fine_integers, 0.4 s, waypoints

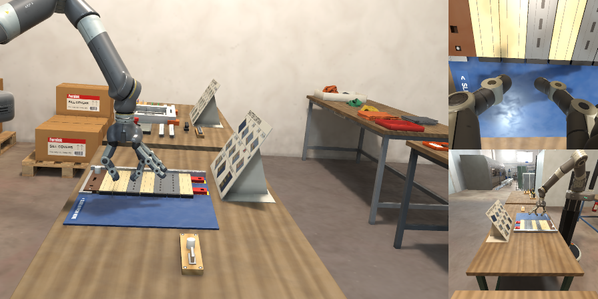R 333 -360 78, 2 -3 -100, 40 -92 4, 33, tips 0 -30 176, 30 125 157, 0 27 178, -30 122 160. Base. Camera -1004 -1051 541, 94 26 -23, 28 -96 9
33336,-35968,7801,30410,6267,147,3311,0,-2956,17587,3034,12475,15678,0,2686,17805,-3034,12155,15982,0,0,0

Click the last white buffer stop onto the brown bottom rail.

24375,-47029,7945,30372,6242,102,3364,0,-2986,17593,3034,12422,15731,0,2723,17816,-3034,12543,15628,11,-1,5
